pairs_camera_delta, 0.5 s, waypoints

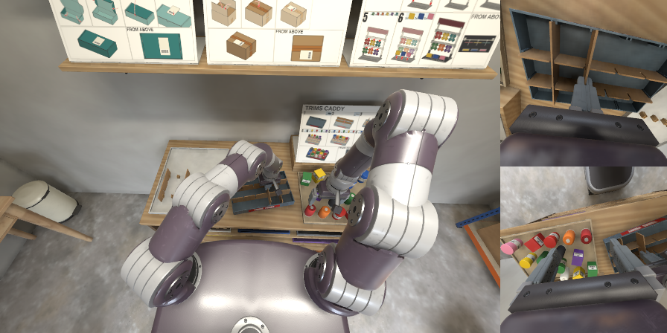R 289 138 762, 0 57 82, -100 -3 2, 94. L 84 98 965, -2 48 87, -98 15 -11, 2. Base. Camera 1754, 0 -57 -82

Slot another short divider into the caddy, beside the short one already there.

R: position x=+0 y=+0 z=+0 rotation rx=+0.1 ry=+0.1 rz=+0.0 | L: position x=+0 y=+6 z=+9 rotation rx=-3.1 ry=+0.6 rz=-0.5 grip=-2
